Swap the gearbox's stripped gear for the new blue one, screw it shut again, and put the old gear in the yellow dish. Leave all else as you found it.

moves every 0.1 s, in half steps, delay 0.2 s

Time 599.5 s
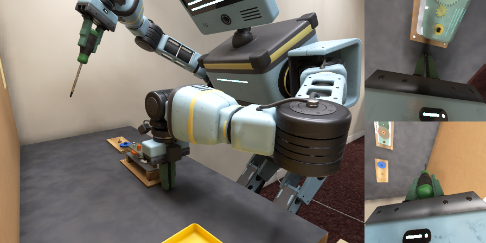C515 R432489419469591471464461415029e464473502 L487579383500600500582500558013e546528332

hold
hold
L500474500
L499446502
L499420502e491454499
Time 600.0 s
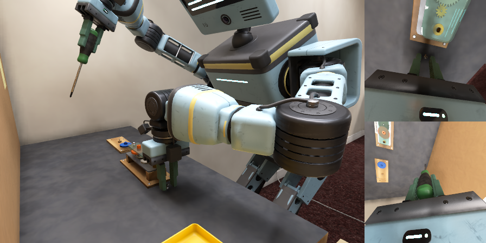C515 R432489419469591471464461415029e464473502 L488578383501600500582499558022e546527332

L494408508
L474424536
L453456567
L439480584
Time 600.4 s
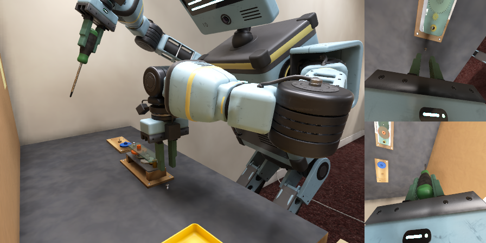C515 R432489419469591471464461415029e464473502 L486560384500600500582500558022e541517334

L437494588
L439500589499500502500
L438502591
L437500588
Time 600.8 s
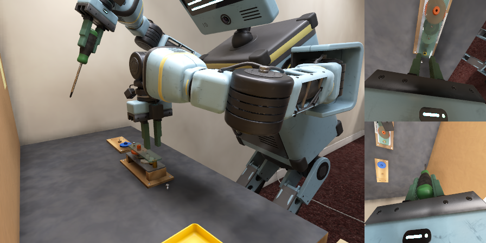C515 R431489419469591471464461415029e464473502 L475556400501600500582499558022e528516346

L441502581
L457514561
L472526539
L486532517
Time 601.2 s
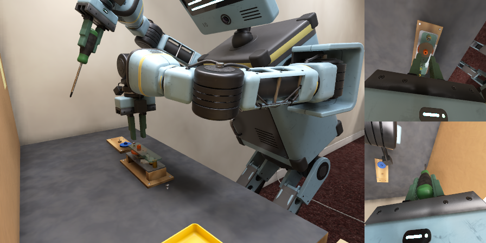C515 R431489419469591471464461415029e464473502 L460557421501600500582500558022e513514369

L495530504
L500520500
L500510500
hold
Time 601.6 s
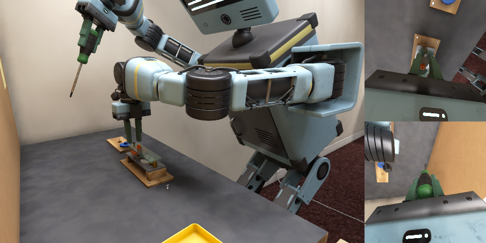C515 R432489419469591471464461415029e464473502 L458563425500600500582500558022e512517371

hold
hold
L500500500500500500478
hold
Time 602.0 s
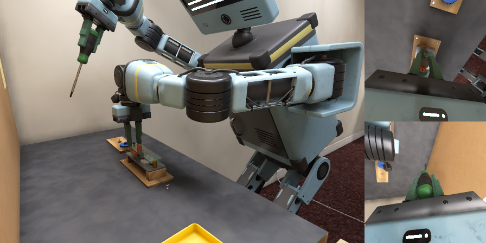C515 R432489419469591471464461415029e464473502 L458564425500600500582500558022e513517371

hold
hold
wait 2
L500498500500470500500
L502498501500442500500
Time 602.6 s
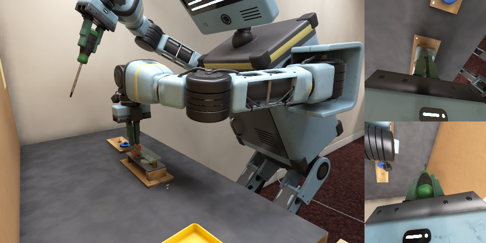C515 R432489419469591471464461415029e464473502 L458564425500600500582500558008e513517371

L502496501500450500500
L500496500500472500500
L500498500500488500500
hold
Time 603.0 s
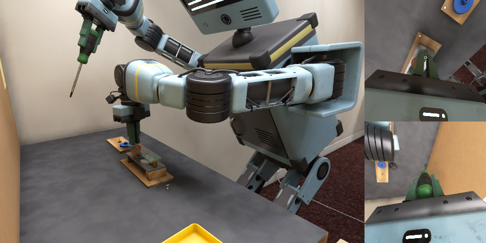C515 R431489419469591471464461415029e464473502 L458563425500600500559500580008e513517371

hold
L498484503500502500500
L493470510500504500500
L476478532500512500500
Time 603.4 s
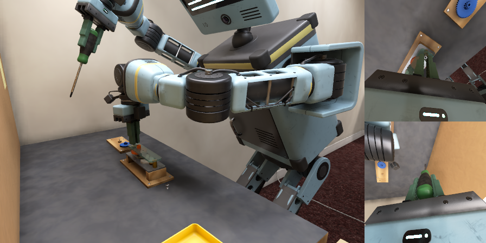C515 R432489419469591471464461415029e464473502 L458563425500600500557500582008e512517372

L462498554500522500500
L458522556500528500500
L466542544499530502500
L482562524499528502500
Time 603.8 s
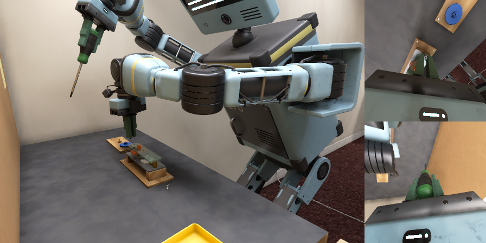C515 R432489419469591471464461415029e464473502 L453559432501600500564499576008e509514380

L496570507502524501500
L500558500502516501500
L500538500500510500500
L500526500
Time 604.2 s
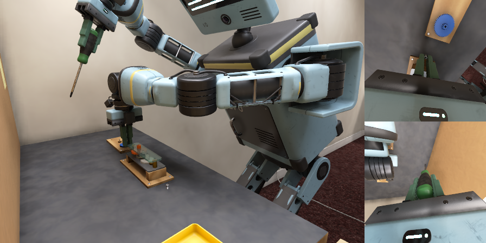C515 R432489419469591471464461415029e464473502 L448572438500600500579500561008e508519389

L500522500
L500512500
hold
hold
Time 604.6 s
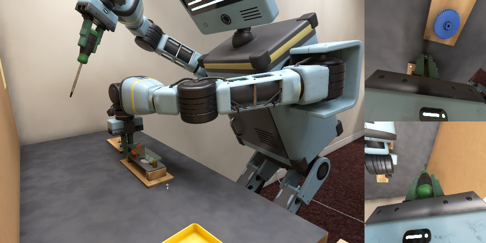C515 R432489419469591471464461415029e464473502 L448579438500600500582500558008e508523389

L500502500500500500514
L500500500
hold
hold
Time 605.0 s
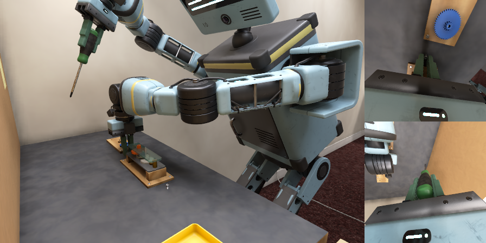C515 R431489419469591471464461415029e464473502 L448579438500600500582500558022e508523389

hold
hold
L500478500500500500536
L501452498
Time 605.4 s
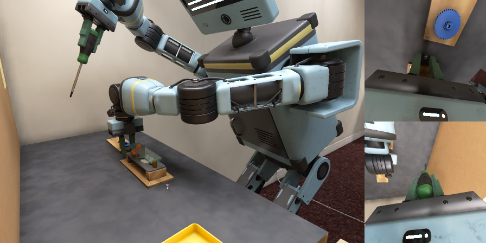C515 R432489419469591471464461415029e464473502 L448579438500600500582500558022e508523389

L502428497
L506416492
L524432468
L541456441
